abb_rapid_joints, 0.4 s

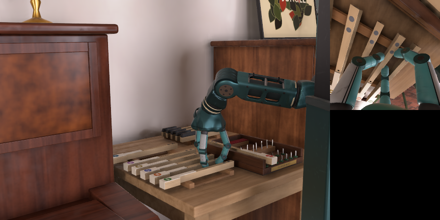R joints -78 -9 109 -29 -72 -133, 193 279 34, 0 0 -100, -84 -54 0, 28, tips 0 -10 153, 25 14 153, -25 14 153. Torso joints 761. Base. Camera -845 481 371, 98 -7 -17, -8 -100 -2
MoveAbsJ [-77.5,-8.8,109.2,-28.6,-71.8,-132.8], vmax, fine, tool0;
g_MoveTo 28.2;
Set_thumb [0.0,-10.1,153.1];
Set_index [24.7,14.3,152.9];
Set_middle [-24.7,14.3,153.2];
Set_torso [760.5];
Set_base [0.0,0.0,0.0];

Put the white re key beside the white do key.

MoveAbsJ [-77.6,-8.7,111.1,-28.4,-73.6,-133.8], vmax, fine, tool0;
g_MoveTo 13.2;
Set_thumb [0.0,3.4,145.5];
Set_index [19.4,11.4,151.1];
Set_middle [-19.5,10.9,151.5];
Set_base [0.2,0.0,0.0];
